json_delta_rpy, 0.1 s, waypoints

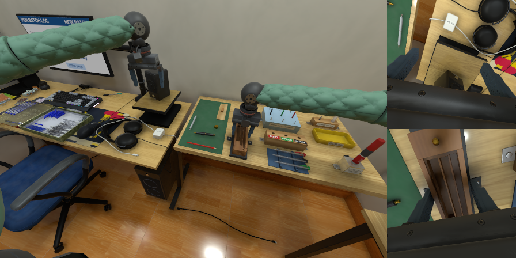R 677 -150 39, 0 0 -100, -16 -99 0, 64. L 733 286 236, 0 0 -100, 0 100 0, 110. Camera 146 12 522, 74 9 -67, 13 -99 0

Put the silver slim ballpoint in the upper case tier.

{"right": {"position": {"x": 0.5, "y": 1.3, "z": 19.2}, "rotation": {"roll": 0.1, "pitch": 0.0, "yaw": 0.5}}, "left": {"position": {"x": -0.4, "y": -0.6, "z": 0.5}, "rotation": {"roll": 0.0, "pitch": -0.1, "yaw": 0.0}}}
